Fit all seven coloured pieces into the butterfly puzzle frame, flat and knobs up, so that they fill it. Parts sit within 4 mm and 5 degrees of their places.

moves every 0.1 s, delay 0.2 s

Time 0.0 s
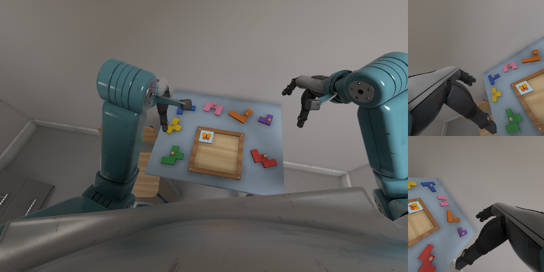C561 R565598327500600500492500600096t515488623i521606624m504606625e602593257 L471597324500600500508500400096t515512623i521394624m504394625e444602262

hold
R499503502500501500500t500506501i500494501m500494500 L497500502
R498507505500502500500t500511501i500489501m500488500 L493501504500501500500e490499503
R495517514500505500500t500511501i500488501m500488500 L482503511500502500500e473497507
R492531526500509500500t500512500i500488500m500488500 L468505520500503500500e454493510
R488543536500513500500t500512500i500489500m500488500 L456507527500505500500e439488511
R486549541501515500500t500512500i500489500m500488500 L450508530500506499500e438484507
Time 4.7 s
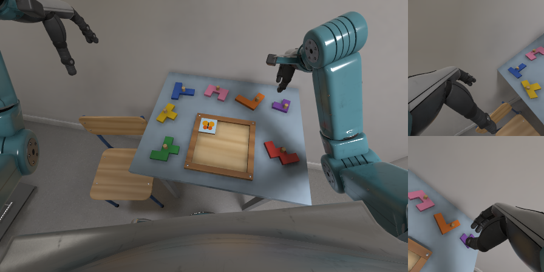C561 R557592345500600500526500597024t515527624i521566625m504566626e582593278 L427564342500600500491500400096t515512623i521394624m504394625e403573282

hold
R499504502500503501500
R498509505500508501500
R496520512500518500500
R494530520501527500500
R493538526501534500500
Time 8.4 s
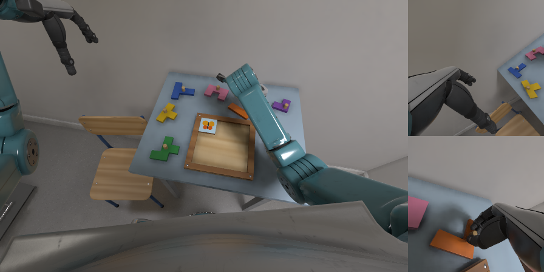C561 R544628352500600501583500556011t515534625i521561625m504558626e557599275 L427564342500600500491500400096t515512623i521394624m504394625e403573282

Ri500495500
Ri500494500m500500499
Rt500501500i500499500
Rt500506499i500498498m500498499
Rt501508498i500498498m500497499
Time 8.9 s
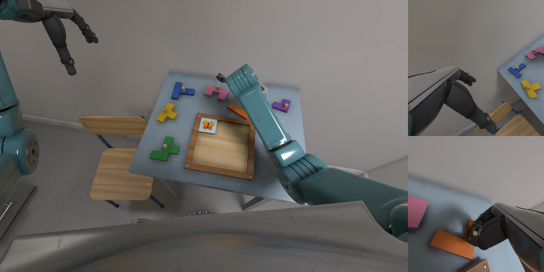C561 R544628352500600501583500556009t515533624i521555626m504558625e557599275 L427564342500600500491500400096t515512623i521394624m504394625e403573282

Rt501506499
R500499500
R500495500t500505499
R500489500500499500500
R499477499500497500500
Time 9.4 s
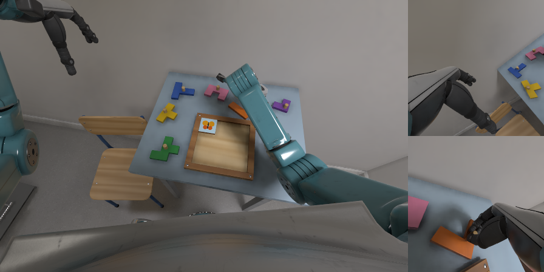C561 R544626352500600501583500556006t516535624i521555625m504557625e557599275 L427564342500600500491500400096t515512623i521394624m504394625e403573282

R498468498500494500500i499497499e507495509
R496470494500483500500
R493479490499470500500
R490490486499461500500
R488497484500456500500
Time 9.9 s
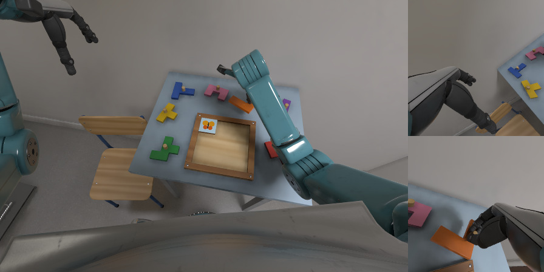C561 R541613349500600500559500580006t516535624i521555625m504557625e563598276 L427564342500600500491500400096t515512623i521394624m504394625e403573282

R488500483500453500500e539502483
R488500483499453500500e540497487
R488500483499453501500
R488500483499453501500
R488501483499453501500
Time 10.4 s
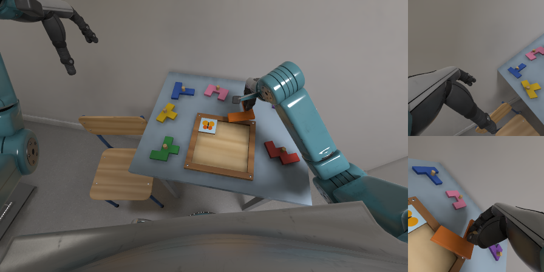C561 R534613339500600500477500597006t516535624i521555625m504557625e582598269 L427564342500600500491500400096t515512623i521394624m504394625e403573282

R488502484499453501500
R489505485499455501500
R490509487499460501500
R493515491499472501500
R497518495500484501500t499506498i500498499
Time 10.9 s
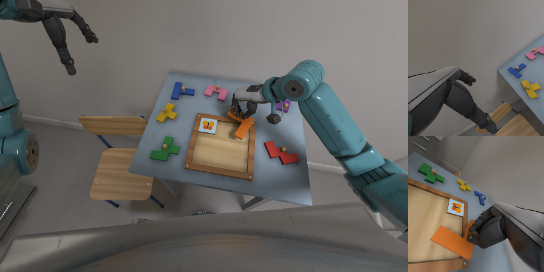C561 R529615332501600500417501556006t516535624i521555625m504557625e594592270 L427564342500600500491500400096t515512623i521394624m504394625e403573282

R499515498500493501500
R500509500
R500504500
R500502500
hold
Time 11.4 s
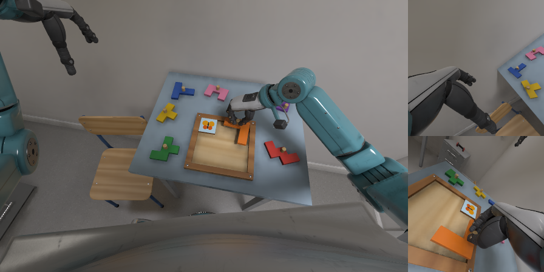C561 R528621330500600500410500543006t515536624i521555625m504557625e594592269 L427564342500600500491500400096t515512623i521394624m504394625e403573282

hold
hold
R500500499500497500500
R500501498500494500500
R501501498500493500500
R501501498500494500500m501496498
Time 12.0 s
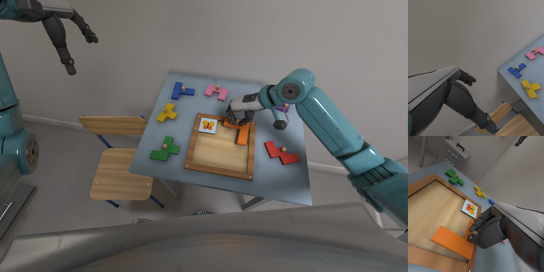C561 R528622330500600500408500539006t515536624i521555625m504557625e595592270 L427564342500600500491500400096t515512623i521394624m504394625e403573282

R501503499
R500505500
R500505500
R500505500500499500500t499503499i500499500m500497499
R501505501
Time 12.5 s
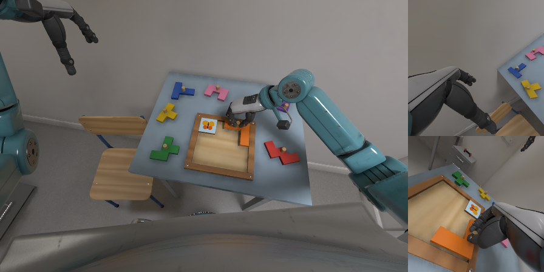C561 R528623329500600500406500534006t515535624i521555625m505557625e595591270 L427564342500600500491500400096t515512623i521394624m504394625e403573282

R503504502t499504499
R504503502
R503503502
R502502501
hold
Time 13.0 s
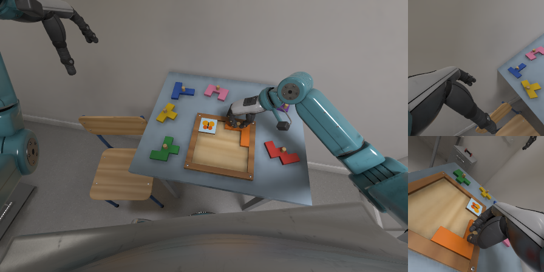C561 R529625330500600500406500533006t515535624i521556625m504557625e595592269 L427564342500600500491500400096t515512623i521394624m504394625e403573282

Rt499505499
Rt499505498i500498499m500496498
Rt499504499m500497499
Rt500501500i500499500m500499500
R501500500t500499500i500501500m500501500
Rt500498500i500501500m500501500
Rt500497500i500502500m500502500
R500499500t500497500i500502500m500502500
R500498500t500494500i500507500m500506500
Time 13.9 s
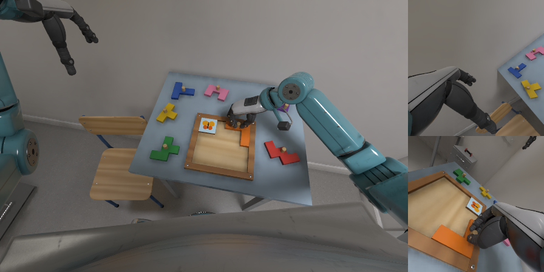C561 R530625330500600500406500533010t516534624i522558625m504559626e595591269 L427564342500600500491500400096t515512623i521394624m504394625e403573282

R500496500i499509500m500508499
R500492500500501500500m500505500
R503482502500505500500t500498500i500503500m500502500
R509474505500511500500
R519477510500522500500e507498495
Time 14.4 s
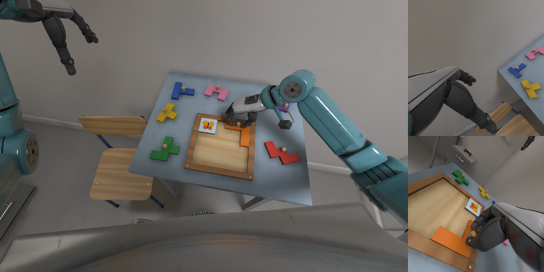C561 R531620331500600500408500538024t515528624i521567625m504567625e596590270 L427564342500600500491500400096t515512623i521394624m504394625e403573282

R528485514500533500500e507502488
R533492516500540500500e506505485
R535498517500543500500e502506485
R536502518500544500500e496508488
R537505519500545500500
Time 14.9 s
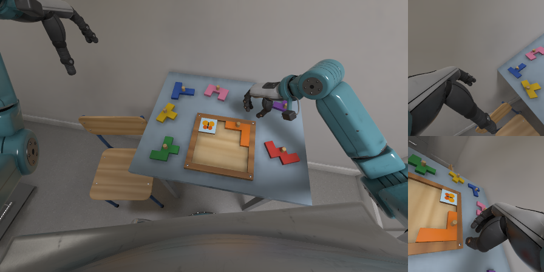C561 R545614338499600499444500583024t515528624i521567625m504567625e599591264 L427564342500600500491500400096t515512623i521394624m504394625e403573282

R537510518500545499500
R537514518500545499500
R536513518500545499500
R536509518500544499500
R533505517501540499500
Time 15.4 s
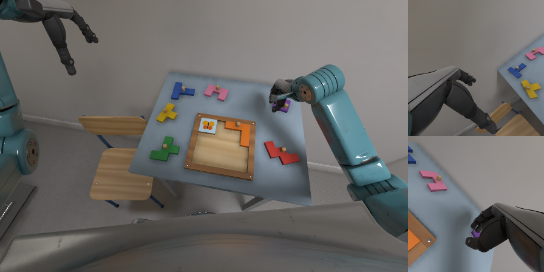C561 R565619347499600499525501597024t515528624i521567625m504567625e591597263 L427564342500600500491500400096t515512623i521394624m504394625e403573282

R528502514500535499500
R519500510500524499500
R510500506500513499500
R503501502500505499500
hold
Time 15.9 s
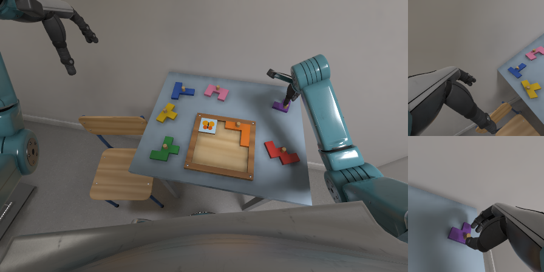C561 R578620354499600500571500571024t515528624i521567625m504567625e583597270 L427564342500600500491500400096t515512623i521394624m504394625e403573282

hold
R500500500
hold
R500503500
R500507500
R500513500
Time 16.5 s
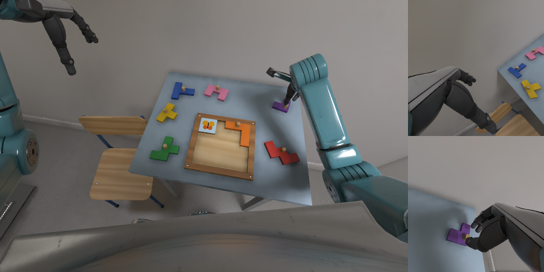C561 R578621354500600500572500570024t515528624i521567625m504567625e583597271 L427564342500600500491500400096t515512623i521394624m504394625e403573282

R500517501t500503500i500498500m500497500
R500515500t500505500i500496500m500495500
R500510500i500496500m500495500
Rt500504500i500495500m500495500
Rt500503500i500495500m500495500
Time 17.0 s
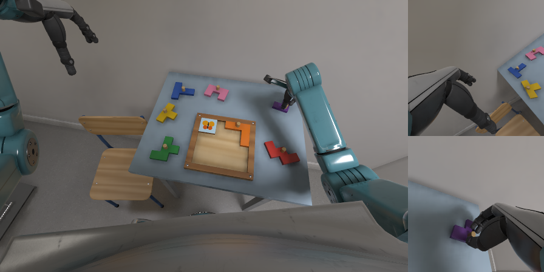C561 R578627354500600500572500570016t516532624i521563625m504562625e582599268 L427564342500600500491500400096t515512623i521394624m504394625e403573282

Rt499503500i500495500m500495500
Rt499504500i500495500m500495500
Rt500504500i500495500m500494500
Rt500501500i500498500m500499500
Rt500504499i499498499m500498499
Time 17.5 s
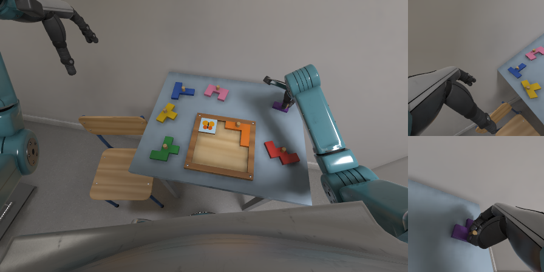C561 R578627354500600500572500570007t515534625i522557626m504556626e582599268 L427564342500600500491500400096t515512623i521394624m504394625e403573282

Rt501507497i499497498m500498498
hold
Rt500508498i500495499m501496499
Rm501496499
R500496500t500505499i500496499
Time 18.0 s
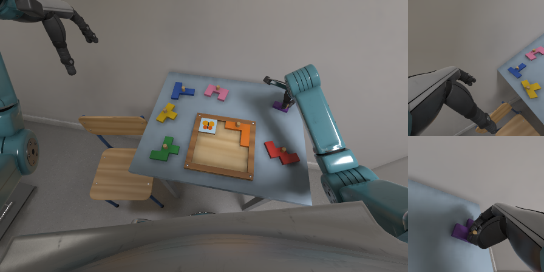C561 R578628354500600500572500570006t516535624i521557626m504556626e582599268 L427564342500600500491500400096t515512623i521394624m504394625e403573282

R499490500
R499478500500499500500
R497469498500496500500t500507498
R488466493500488500500e510494504
R478470486500478500500
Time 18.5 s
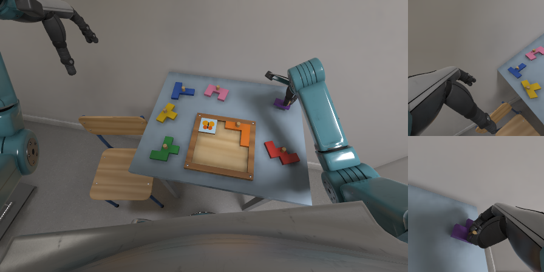C561 R577617353499600501568500573006t516535625i521556625m504556626e583597270 L427564342500600500491500400096t515512623i521394624m504394625e403573282

R469481480499467500500
R462492476499459500500t500508498
R458499474499456500500i499496499
R458500474500455500500m500496498
R458501474500455501500
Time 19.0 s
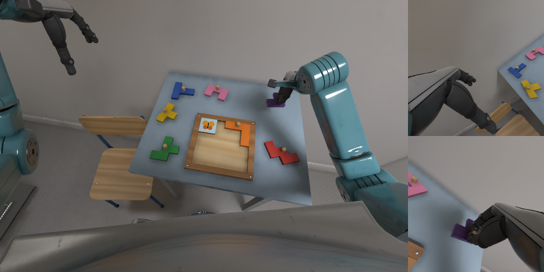C561 R558610342500600500507500600006t516535625i521557626m504556626e590597264 L427564342500600500491500400096t515512623i521394624m504394625e403573282

R457501474499455501500i500495498
R457502473499455501500
R458504474499456501500
R462511477499460501500
R467518481499466501500
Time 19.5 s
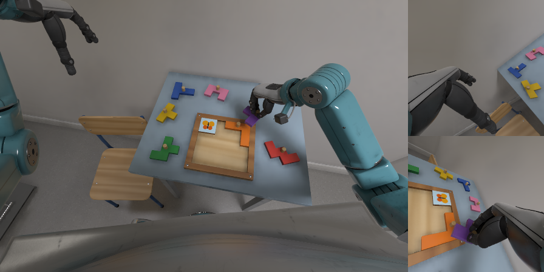C561 R536611328501600500432501573006t516535625i521556625m504555626e596594263 L427564342500600500491500400096t515512623i521394624m504394625e403573282

R478521487500477501500
R489521493500488501500
R496516497
R499509499
R500503500
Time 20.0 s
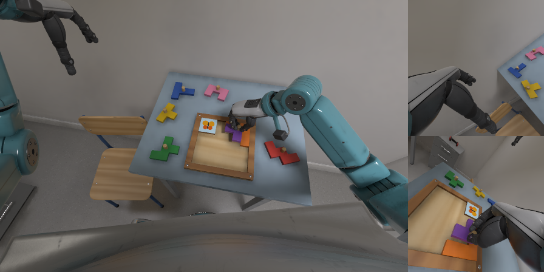C561 R528621323500600500414500551006t516535625i521556625m504555626e595595263 L427564342500600500491500400096t515512623i521394624m504394625e403573282

hold
hold
R499501500500498500500
R498502500500495500500
R499503500500496500500
R500504499500498500500
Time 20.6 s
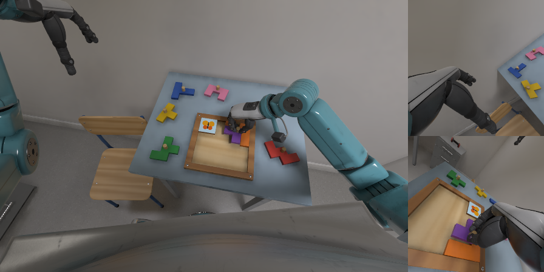C561 R527622323500600500412500548006t516535625i521556625m504555626e595595263 L427564342500600500491500400096t515512623i521394624m504394625e403573282

R500505499
R500505500
R500505501t499508498i500497499
R502505501
R503504502
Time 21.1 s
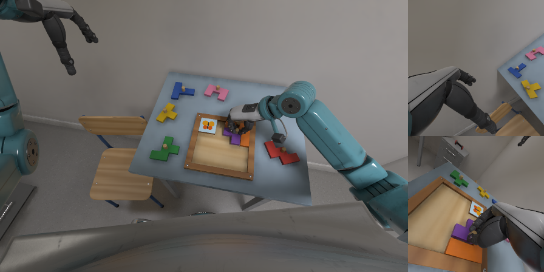C561 R527624323500600500411500546006t515535625i522556625m504556626e595595263 L427564342500600500491500400096t515512623i521394624m504394625e403573282

R503503502
R502502502
hold
hold
R502501501t499505498m500497498
Rt500502500i500499500m500499500
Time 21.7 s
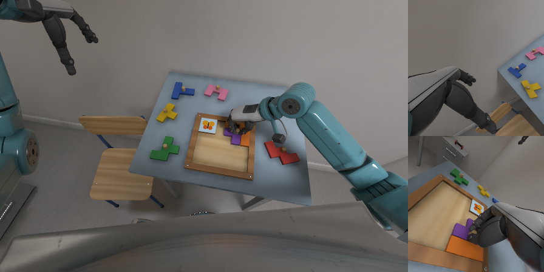C561 R528625324500600500411500546006t516536625i522557626m504556626e596595262 L427564342500600500491500400096t515512623i521394624m504394625e404573282

Rt500499500i500501500m500501500
R501500501t500498500i500501500m500501500
Rt500498500i500502500m500502500
R500498501t500497500i500502500m500503500
R500496500t500495500i500505500m500507500
R500492501t500493499i499507499m500509499
R498482506500501500500t499495500
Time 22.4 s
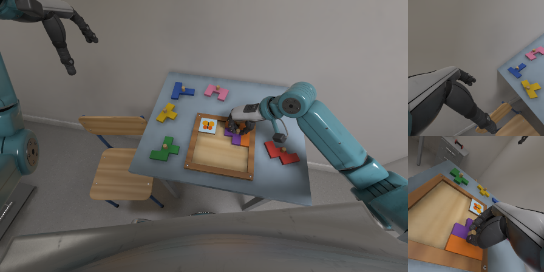C561 R529624324500600500411500546014t516532625i522561626m504560626e596594263 L427564342500600500491500400096t515512623i521394624m504394625e403573282

R496474514500504500500m500503500
R491478530500508500500
R487488545500512500500
R484500555500515500500t500501500
R483510560500516500500
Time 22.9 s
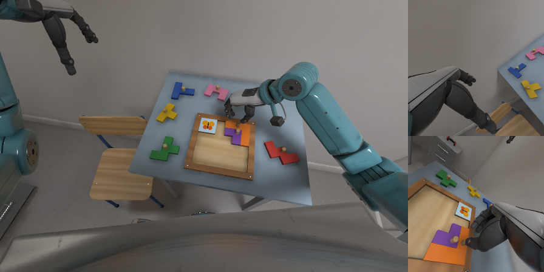C561 R525615336500600500417500556025t515526625i521566625m504566626e589592274 L427564342500600500491500400096t515512623i521394624m504394625e403573282

R482513562500516500500
R482512561501516500500
R484507557502515500500
R486503549502513500500
R491500533501509500500
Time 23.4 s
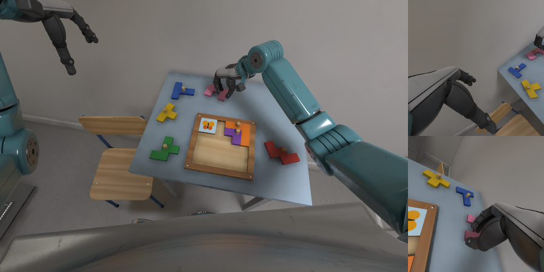C561 R516620371499600499438501578024t515527625i521567625m504566626e569586291 L427564342500600500491500400096t515512623i521394624m504394625e403573282

R495500517501505500500
R498501507
R500501502
hold
hold
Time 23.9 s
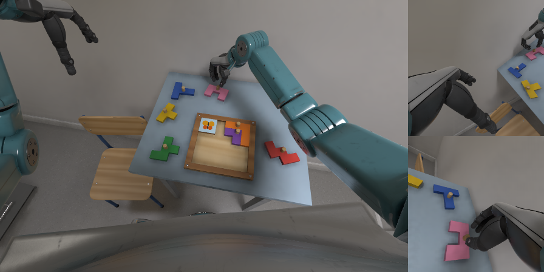C561 R514620378499600499443500582024t515527625i521567625m504566626e562580296 L427564342500600500491500400096t515512623i521394624m504394625e403573282

hold
R500500500e506496503
Re513490506
R500500501e517486508
Re516485508
Re515485508
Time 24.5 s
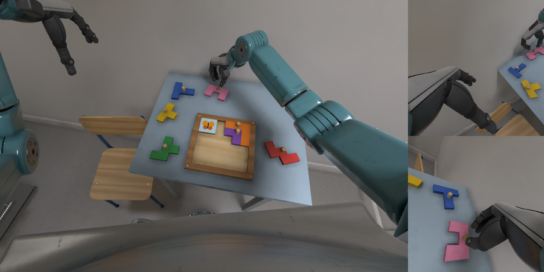C561 R514620378500600500443500582024t515527625i521567625m504566626e566577298 L427564342500600500491500400096t515512623i521394624m504394625e403573282

R500499500500500500500e514484508
Re512483508
R500500500e510481508
Re509481507
hold
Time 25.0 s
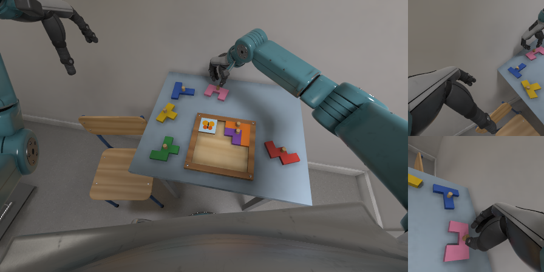C561 R514620378500600500443500582024t515527625i521567625m504566626e573568302 L427564342500600500491500400096t515512623i521394624m504394625e403573282

hold
hold
R500503500
R500507500
R500512500
R500516500t500504500i500499501m500496500
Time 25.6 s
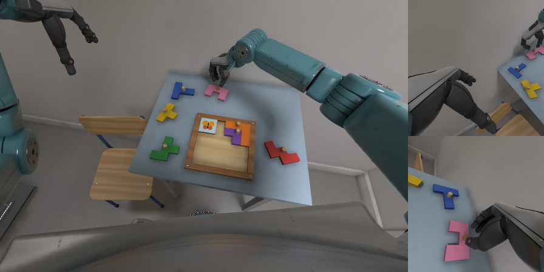C561 R514621378500600500444500583024t515527625i521567625m504566626e574566303 L427564342500600500491500400096t515512623i521394624m504394625e403573282

R501515500t500506500i500497501m500494500
R500510500t500506499i500496500e498500500
R500504500t500506500i500493500m500494500
Rt500505500i500493500m500494500
Rt500504500i500494500m500494500
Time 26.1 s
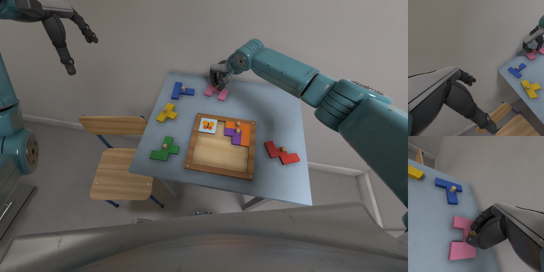C561 R514627378500600500444500583013t515534624i521562626m504560626e572567303 L427564342500600500491500400096t515512623i521394624m504394625e403573282

Rt500501500i500495500
Rt500505498i500496498m500499498
Rt501508497i499495498m500499498
Rt501509497i499497498
Ri499496499m501497499
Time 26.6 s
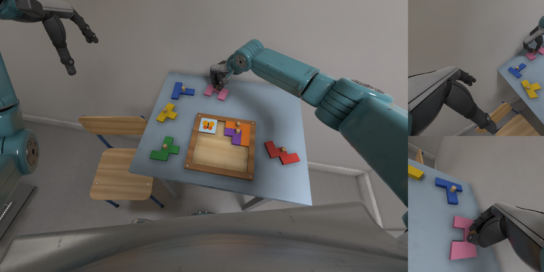C561 R514627378500600500444500583007t515535625i522558626m504556625e572567303 L427564342500600500491500400096t515512623i521394624m504394625e403573282

Rt500506499i500496499
Rt500505499
R500499500
R500496500t500506498m500497499
R500490500
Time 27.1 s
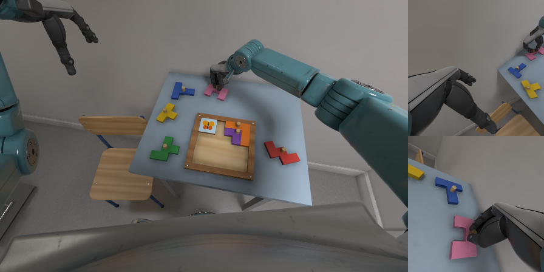C561 R514627378500600500444500583006t515536625i521558626m504557625e573567303 L427564342500600500491500400096t515512623i521394624m504394625e403573282

R500477498500501500500
R502466494500503500500
R504463481500509500500
R508468465499517500500
R511479450499525500500t501507498i499495498
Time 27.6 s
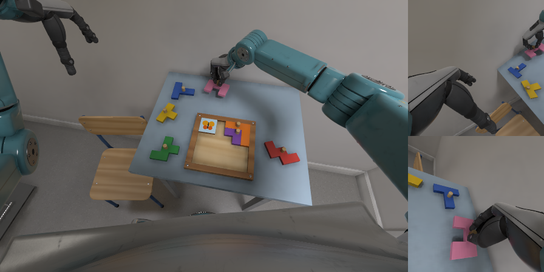C561 R514616376500600500447500585006t515536624i521558626m504556626e579564303 L427564342500600500491500400096t515512623i521394624m504394625e404573282

R513491441500530500500t501508498
R513498437500532500500e516513486
R513500436499533500500e507514489
R513500435499533500500e498518491
R513501437499532499500e491521491
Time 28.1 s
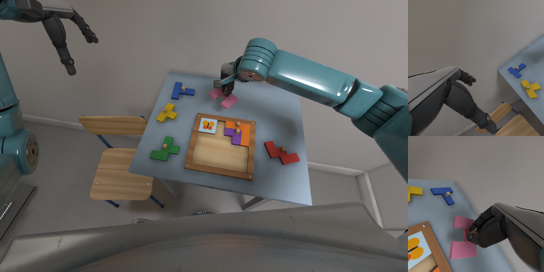C561 R521608344499600501500499600006t515536625i521558626m504556626e591569295 L427564342500600500491500400096t515512623i521394624m504394625e403573282

R510502446499527499500e490507501
R506503456498521500500e492470521
R506504462498519499500e490445534
R510508461498520499500e480445531
R511516456498523499500e471461524
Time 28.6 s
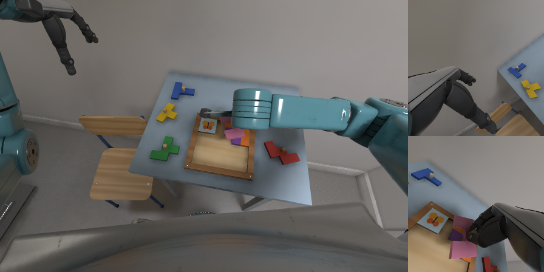C561 R525609318498600501542500591006t515536625i521558626m504556626e587562300 L427564342500600500491500400096t515512623i521394624m504394625e403573282

R511522462498520499500e470480515
R507524476499513498500e478494509
R503520489499506499500e486501503
R501512497e494502500
R500506499t500507498
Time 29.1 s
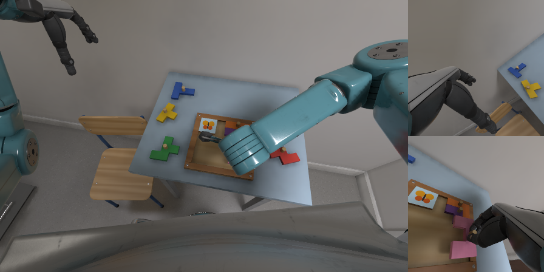C561 R530619301499600501568500573006t515536625i521558626m504556626e576552308 L427564342500600500491500400096t515512623i521394624m504394625e403573282

Rt500506498i500496499
hold
hold
hold
R501502500500501500500
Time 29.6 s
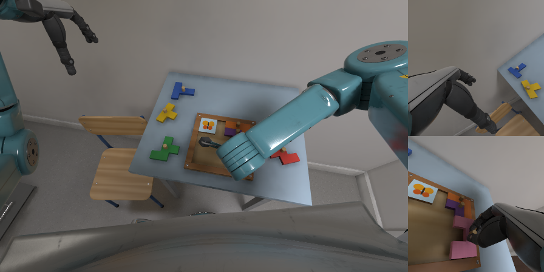C561 R530621300499600500568500573006t515536624i521558626m504556626e575553308 L427564342500600500491500400096t515512623i521394624m504394625e403573282

R502503500
R501503500
R500503500
R500503500
R500504500
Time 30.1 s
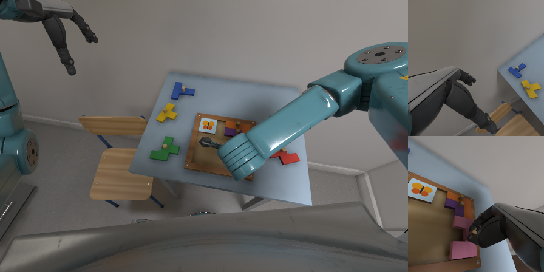C561 R530622300499600500569500573006t515536624i521558626m504556626e576554307 L427564342500600500491500400096t515512623i521394624m504394625e403573282

R500504500
R501503500
R502503500
R503503500
R503503499500499500500
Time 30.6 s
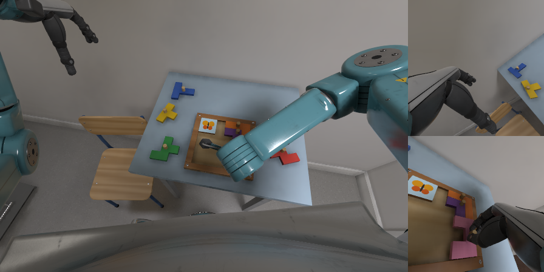C561 R530624300499600500569500573006t515536624i521558626m504556626e576555307 L427564342500600500491500400096t515512623i521394624m504394625e403573282

R502503499
hold
hold
hold
Rt500503499i500498499m500499499
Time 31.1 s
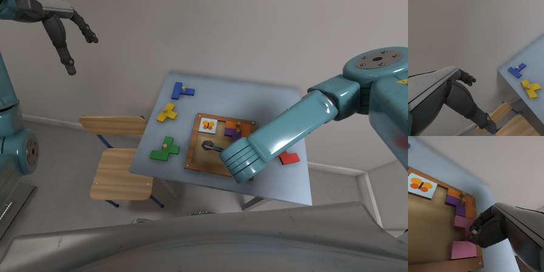C561 R531625300499600500568500573006t515536624i521558626m504556625e577555307 L427564342500600500491500400096t515512623i521394624m504394625e403573282

R500499500t500501500i500501500m500501500
Rt500499500
Rt500498500i500502500m500502500
R500499500t500498500i500502500m500502500
R500498500t500497500i500503500m500503500
R500496500t500493500i500507500m500508500
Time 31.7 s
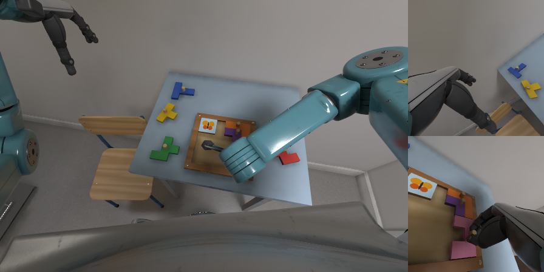C561 R531625300499600500568500573011t515533625i522560626m504559625e577555307 L427564342500600500491500400096t515512623i521394624m504394625e403573282

R500493501t500494500i500506500
R497483505500499500500
R492473512500497500500e498480505
R483474524500492500500e494473507
R474480536500488500500
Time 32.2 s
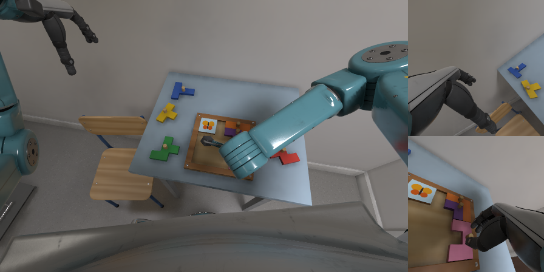C561 R529616304499600500565500576024t515527625i522567626m504566625e577550308 L427564342500600500491500400096t515512623i521394624m504394625e403573282

R468489545500486499500i499499500
R465496549500485500500
R464499550500484500500e484488504
R464500551500484501500e482490503
R464503551501484501500e480496502
